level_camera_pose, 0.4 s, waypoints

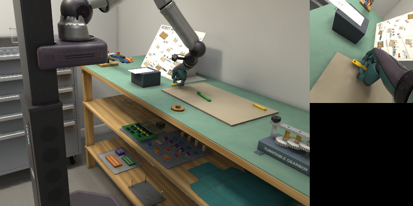R 134 434 1392, 0 100 0, -47 0 88, 2, tips 18 34 106, 18 58 108, 6 43 64, -10 41 57, -22 41 52. Base. Camera 1301, 1 36 93, 100 -4 0
R534609598500600500453500588002t500500500i500500500m500500500r500500500l500500500 B500500500

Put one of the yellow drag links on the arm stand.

R533583599500600500451500587000t500505498i501496498m500502498r499502498
